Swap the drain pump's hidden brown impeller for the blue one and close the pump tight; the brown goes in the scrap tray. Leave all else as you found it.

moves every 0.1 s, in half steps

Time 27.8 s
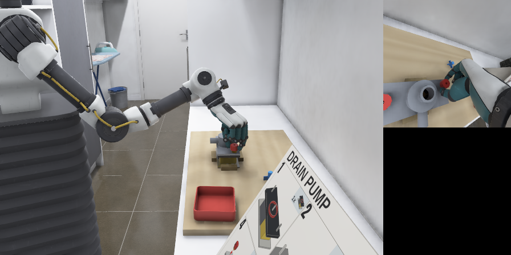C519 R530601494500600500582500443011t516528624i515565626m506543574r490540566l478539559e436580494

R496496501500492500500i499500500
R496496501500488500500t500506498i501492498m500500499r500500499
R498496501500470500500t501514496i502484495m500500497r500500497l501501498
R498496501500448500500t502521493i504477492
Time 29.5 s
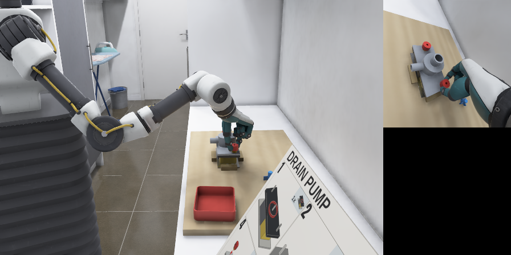C519 R530601494500600500574500567008t515530624i516563625m507545563r490542557l478541552e439578465

R498496501t500501500i500499500
R503496495500506500500t500498500i500502500m500499501
R503496489500516500500t500496500i501504500
R487496485500514500500
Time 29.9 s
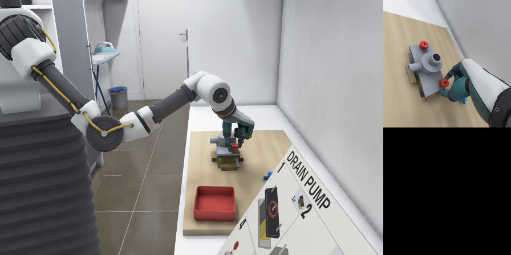C519 R531601493500600500578500563013t516527624i516567626m507544564r490542557l478541552e439578465

R469496493
R469496520
R485496545i500494499
R518496536i500492499
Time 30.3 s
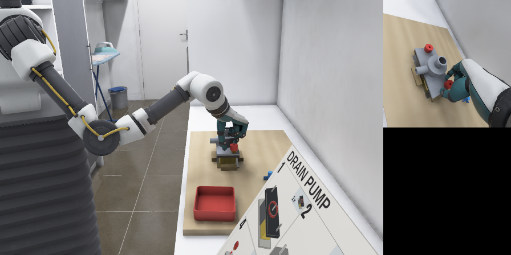C519 R527601497500600500578500562015t515526624i516568626m507544564r490542557l478541552e436580466

R544496507i500497499m500500502r500499502l500500502
R538496467i500501500m500500506r500499504l500499504
R512496446m500500506
R477498459t493505499r500500503
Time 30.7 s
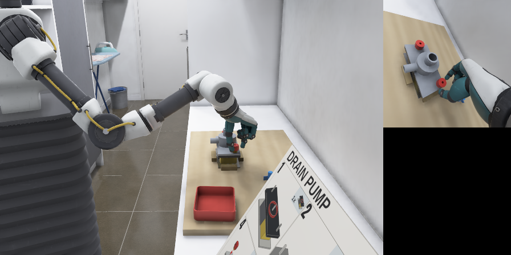C519 R533601491500600500578500562016t516525624i516568625m507543570r490541561l478540555e440576466

R451496497m500500502l500500502
R456496535t499500500i499500500m500500502r500500502
R481496558r500500502
R516498545i501492499m499500502r500500502l501500501
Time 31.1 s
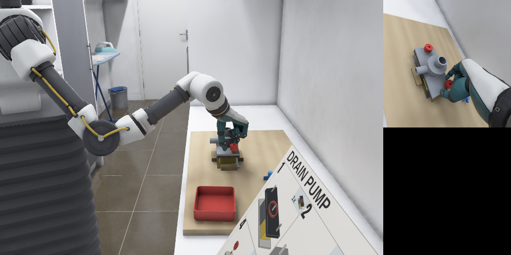C519 R527601497500600500578500562016t514525624i515570626m507543572r490541563l478540557e436581466

R544496507r500500502
R537496465i500499500m500500502l500500501
R512496444r500499502
R477498459t494504499l500499501
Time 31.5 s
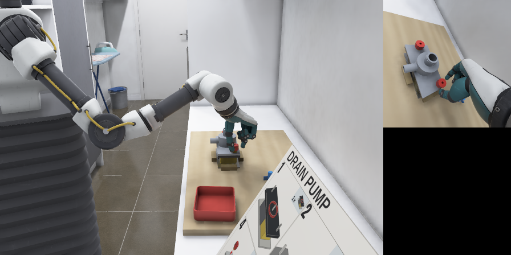C519 R533601491500600500578500562016t515524625i515568625m507543573r490540566l478540558e440576466

R450496495
R455496537t500501500l501499501
R481496558
R516498545i502492499
